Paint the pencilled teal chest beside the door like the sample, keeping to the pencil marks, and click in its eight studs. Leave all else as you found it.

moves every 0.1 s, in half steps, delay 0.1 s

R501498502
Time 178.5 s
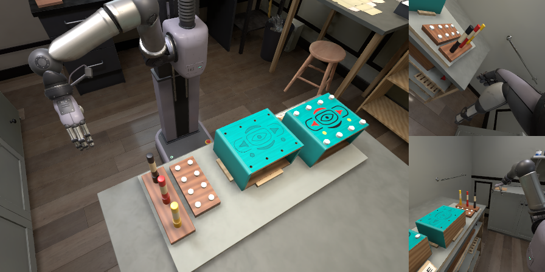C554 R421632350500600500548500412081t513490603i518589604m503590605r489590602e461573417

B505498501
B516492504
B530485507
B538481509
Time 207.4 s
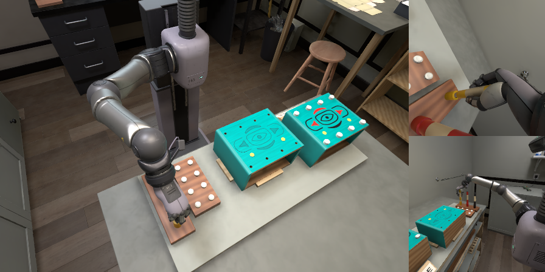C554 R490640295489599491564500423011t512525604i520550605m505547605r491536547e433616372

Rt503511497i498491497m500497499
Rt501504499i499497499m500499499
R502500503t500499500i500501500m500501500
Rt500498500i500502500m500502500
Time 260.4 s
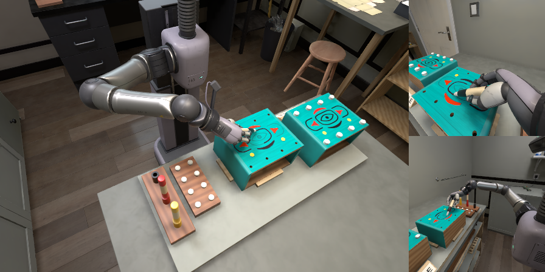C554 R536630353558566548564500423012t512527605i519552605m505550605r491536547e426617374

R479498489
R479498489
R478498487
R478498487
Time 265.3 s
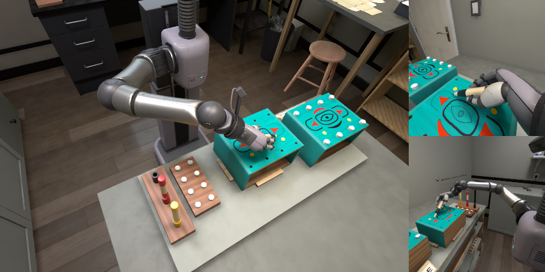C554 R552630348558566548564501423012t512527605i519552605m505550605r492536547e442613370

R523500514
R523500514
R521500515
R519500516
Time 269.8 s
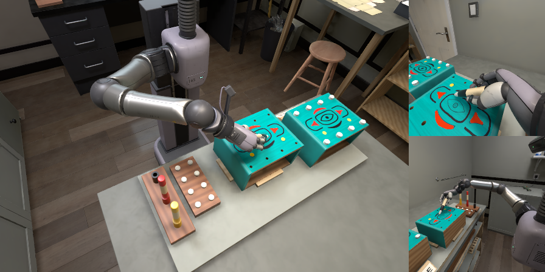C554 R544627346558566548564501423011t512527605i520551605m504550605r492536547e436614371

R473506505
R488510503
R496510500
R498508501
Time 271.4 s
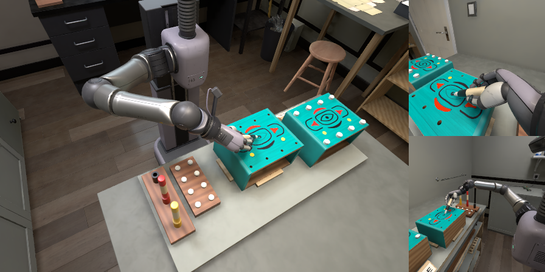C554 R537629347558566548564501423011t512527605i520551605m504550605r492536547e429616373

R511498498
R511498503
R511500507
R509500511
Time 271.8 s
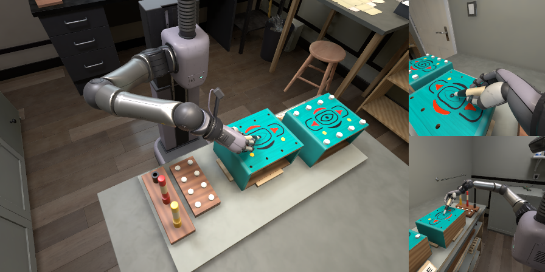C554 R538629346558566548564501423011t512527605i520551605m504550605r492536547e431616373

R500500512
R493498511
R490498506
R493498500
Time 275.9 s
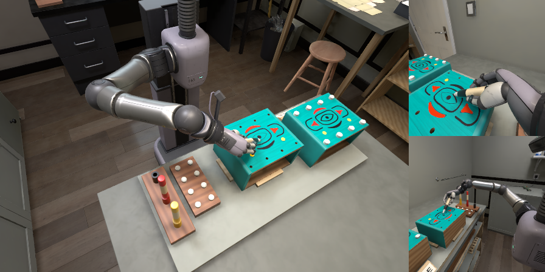C554 R539629344558566548564501423011t512527605i520551605m506550605r492536547e432616372

R520498518
R519498519
R516498523
R515500524
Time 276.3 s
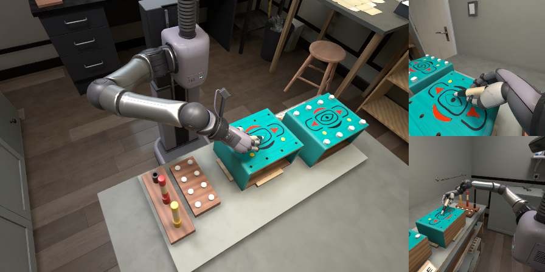C554 R542629346558566548564501423012t512527605i520551605m506550605r492536547e434615372

R511500522
R510498520
R508498516
R504498514
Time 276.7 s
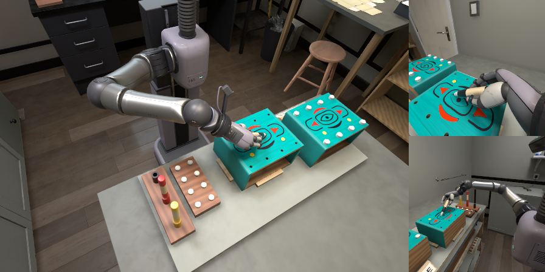C554 R544630349558566548564501423012t512527605i520551605m506550605r492536547e434614372

R499500510
R493500507
R490500506e489508502
R486498504e487514501
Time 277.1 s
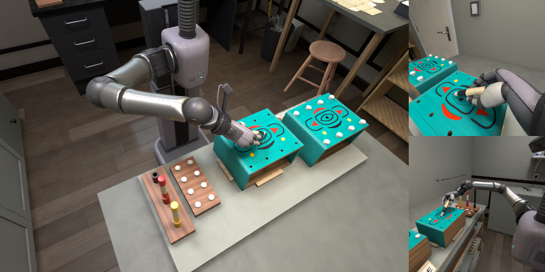C554 R544630351558566548564500423012t512527605i520551605m506550605r492536547e433614372

R483498503e485512502
R480498503e484506505
R479498501
R478498499
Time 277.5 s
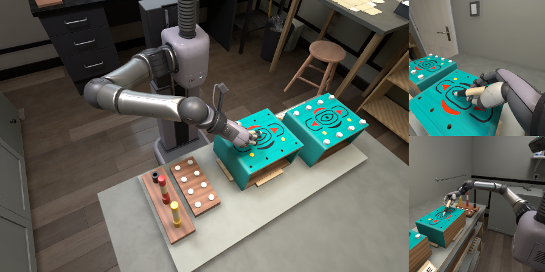C554 R541630351558566548564501423012t512527605i520551605m506550605r492536547e431615373

R476498496
R477498493
R479498492
R481498488
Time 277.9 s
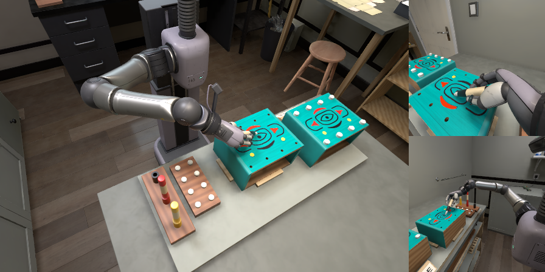C554 R537629350558566548564501423012t512527605i520551605m506550605r492536547e428616374

R483500487
R485500483
R487500482
R489498481
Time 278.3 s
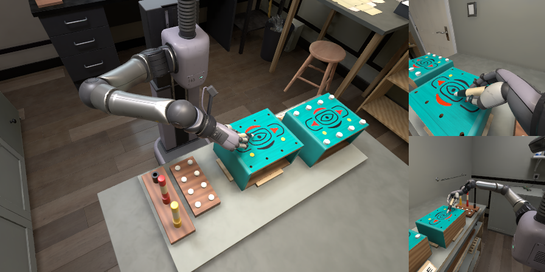C554 R534630347558566548564501423012t512527605i520551605m506550605r492536547e427617374

R490498483t503516495i498491497
R493498485
R495498489
R499496494
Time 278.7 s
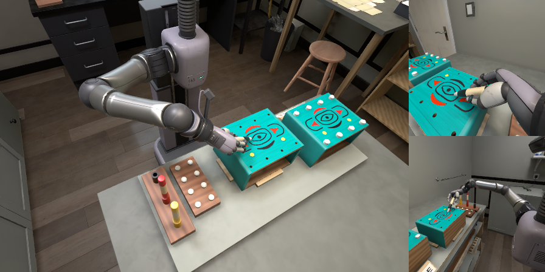C554 R532629344558566548564501423012t512527605i519552605m506550605r492536547e426617374

R502492499
R493484500
R474472495
R448460487496500505500
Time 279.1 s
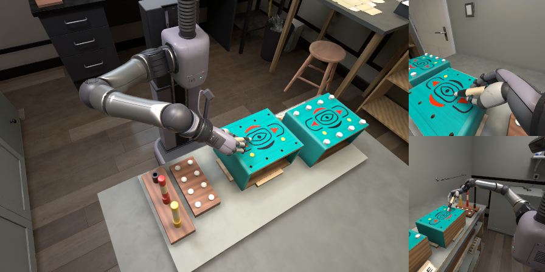C554 R532629344557566548564501423012t513527605i519552605m506550605r492536547e427617374

R425452485487500513500
R416452486479500522500
R419458491474500530500e478482518
R429466494473500536500e487482513
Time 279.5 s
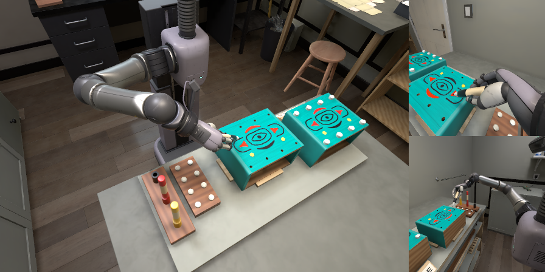C554 R521622341554572544564500423012t513527605i519552605m506550605r492536547e422616377

R436472495471500537500
R438476494471498537500
R435482493469498538500
R428488490469498538500
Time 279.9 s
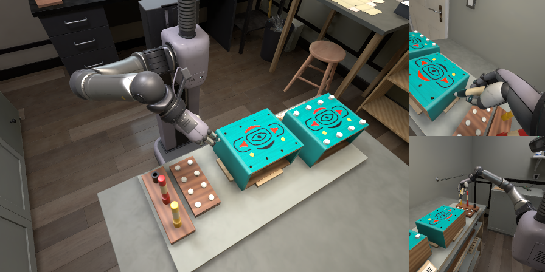C554 R508617339536588530564500423012t513527605i519552605m506550605r492536547e420613379

R424496488472500538500
R417506483472500538500
R409518478473500540500
R400528474473498540500
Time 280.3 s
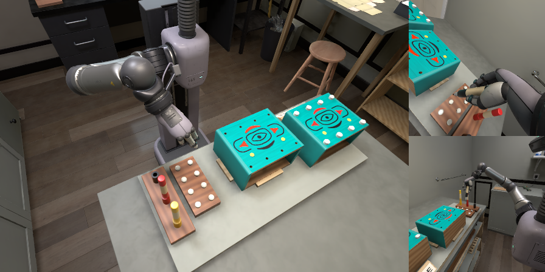C554 R494618336515598515564501423012t513527605i519552605m506550605r492536547e417611382

R395534470475498539500
R403542472477498535500
R421550478481500530500
R445554487487500522500
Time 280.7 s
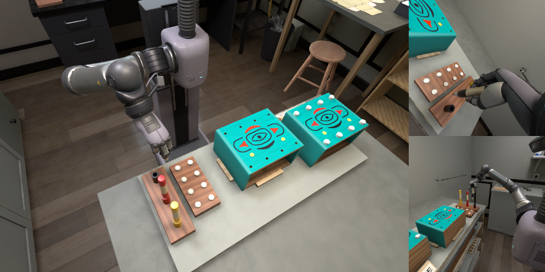C554 R477624331495600501564504423012t513527605i519552605m506550605r492536547e412614385

R470552493492500514500
R486542497
hold
R500512500
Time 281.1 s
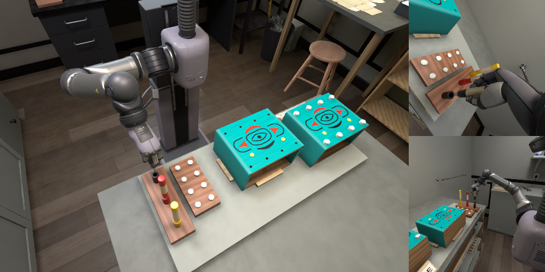C554 R471631329487599496564506423012t513527605i519552605m506550605r492536547e408619388

R501504502
hold
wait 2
R503506501498500501500
R503514501497500502500
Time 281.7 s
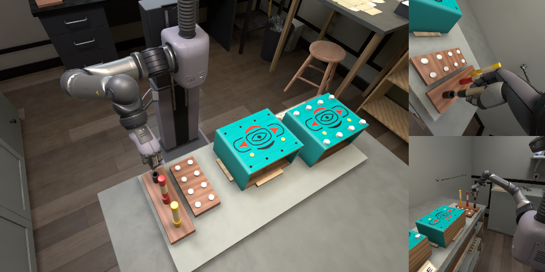C554 R471633329486599496564506423012t513527605i519552605m506550605r492536547e407620388

R503524501
R503530501
R501534502t501516495i499491497
R501534502
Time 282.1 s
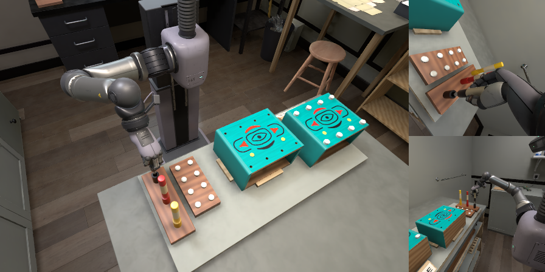C554 R471636329486599495564505423012t513527605i519552605m506550605r492536547e406621389

R501534502
R501530502
R501520502
R501510502t501512497i499493498m499496498
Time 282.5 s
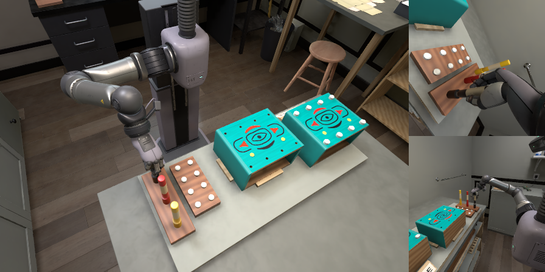C554 R471642329486599495564505423012t512527605i520552605m506550605r492536547e405623390

Rt500504499i500498499m500498499
Rt500499500i500501500m500501500
Rt500498500i500502500m501502500
Rt500497500i500503500m500503500
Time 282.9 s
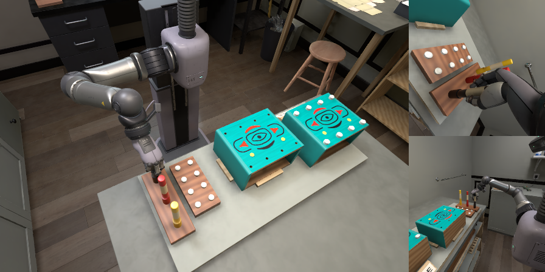C554 R471644329486599495564505423014t512526605i520552605m506551605r492536547e405624390

Rt500496500i500504500m500504500
Rt501492499i500509500m500509500r500499504
Ri500506500
Rt501496500r500499504
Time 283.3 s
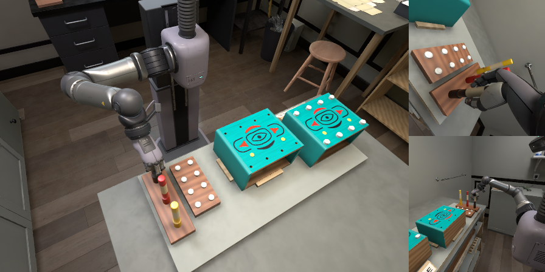C554 R471644329486599495564505423021t512522605i520556605m506555605r492536547e405624390

Rr500499504
R503496501m499500500r500499504
R501478502
R501454502r500500502
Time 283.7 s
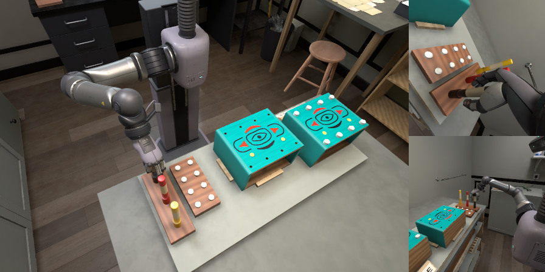C554 R471644329486599495564505423032t513517605i520561605m506562605r492534553e405624390

R499420503
R499394503e525466483
R504388502
R514400503500502500500t500504500i500497500m500496500
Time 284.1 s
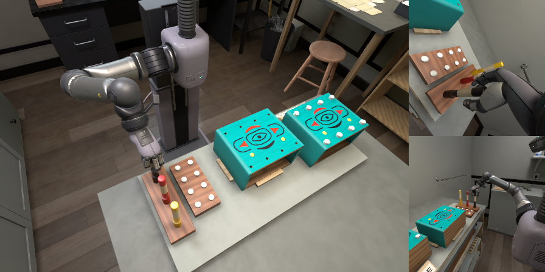C554 R470633329486599495564505423032t513517605i520561605m505561605r492534555e407620388

R540430501501504497500t500505499i500499500m500498500
R572460498502508492500t501510498i499497500m500496499r500500499
R603484496503512489500t500502500i499500500m500499500r500499500
R623496495503516486500t500505499i500497500m500497499r500500499
